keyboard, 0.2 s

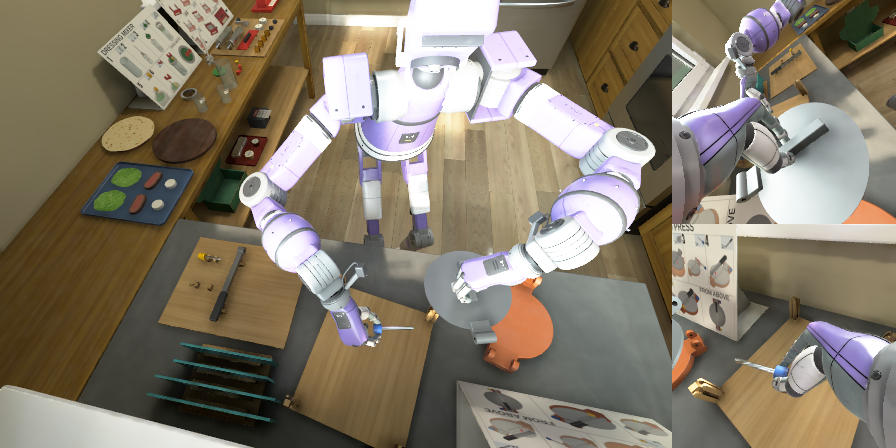R 43 772 212, 54 82 18, 1 21 -98, 7, tips 16 32 124, 15 63 125, 6 45 62, -10 43 55. L 251 692 275, 0 100 -7, 100 0 -1, 10, tips 16 -33 124, 21 -59 126, 4 -58 125, -12 -58 121. Base. Camera 1654, -6 83 55, 100 7 0

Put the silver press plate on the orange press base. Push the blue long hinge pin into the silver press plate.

R> d3 i1 e1 x7 L> d2 f2 e1 x10
